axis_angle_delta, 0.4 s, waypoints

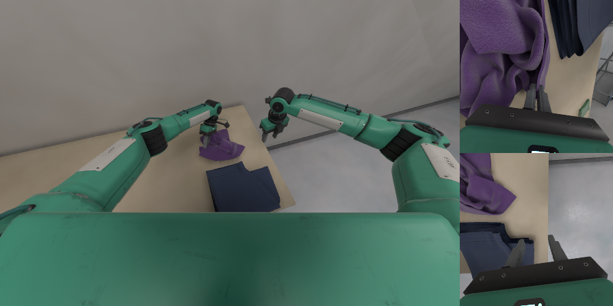R 575 -186 979, -1 0 -100, 42 -91 -1, 49. L 617 134 853, -54 23 -81, -74 33 59, 5. Base. Head 0 57. Camera 127 -1 1548, 54 0 -84, 0 -100 0

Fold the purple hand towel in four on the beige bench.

right position: 0.0 0.0 0.0
left position: 0.1 -0.1 0.1; rotation: 0.38 0.91 -0.15 0.1; gripper: 1.8
base: 0.0 0.0 0.0
head: 0.1 0.0
